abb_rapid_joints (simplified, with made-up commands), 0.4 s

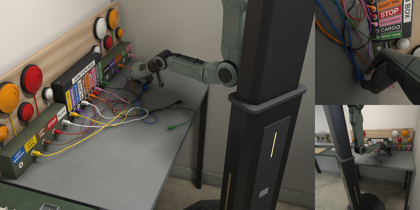R joints -14 -9 95 -8 -35 -44, 564 80 26, 48 -43 -77, 66 75 -1, 10, tips 20 35 148, 21 77 150, 8 53 90, -13 48 79. Torso joints 827. Base. Camera -790 863 880, 71 -45 -54, -54 -84 -1
MoveAbsJ [-14.0,-8.8,95.3,-8.3,-34.9,-44.1], v10, fine, tool0;
g_MoveTo 10.4;
Set_thumb [19.8,35.2,148.5];
Set_index [20.6,76.8,150.4];
Set_middle [7.8,52.6,89.8];
Set_ring [-13.3,48.3,79.3];
Set_torso [826.6];
Set_base [0.0,0.0,0.0];

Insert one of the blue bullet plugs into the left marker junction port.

MoveAbsJ [-14.1,-8.7,94.1,-8.6,-33.8,-43.8], v20, fine, tool0;
g_MoveTo 10.6;
Set_thumb [20.1,35.4,149.1];
Set_index [20.4,76.8,150.4];
Set_middle [7.7,52.8,89.8];
Set_ring [-13.3,48.8,79.0];
